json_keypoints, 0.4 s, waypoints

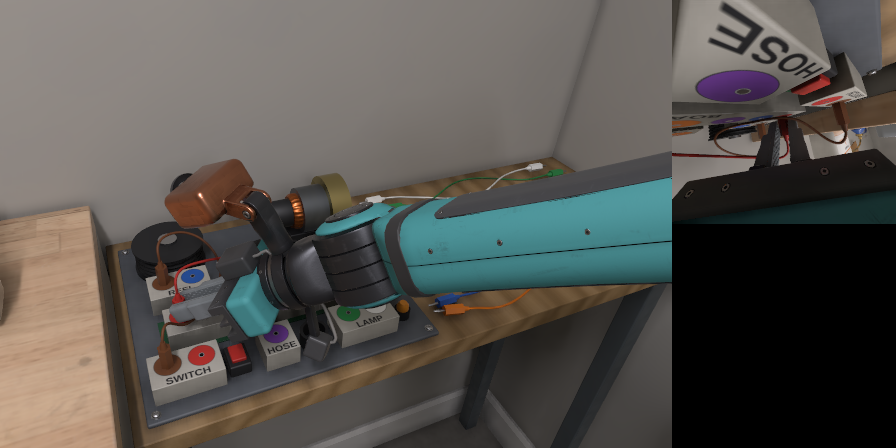R 500 474 46, 33 80 -50, -92 38 0, 13. Camera 52 408 461, 80 -18 -57, -18 -98 5
{"arm": {"points": [459.9, 377.8, 105.2, 514.9, 467.7, 45.5, 484.3, 480.3, 45.5]}}

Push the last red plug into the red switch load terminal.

{"arm": {"points": [459.1, 375.6, 108.1, 519.2, 463.2, 48.3, 478.4, 480.1, 48.2]}}
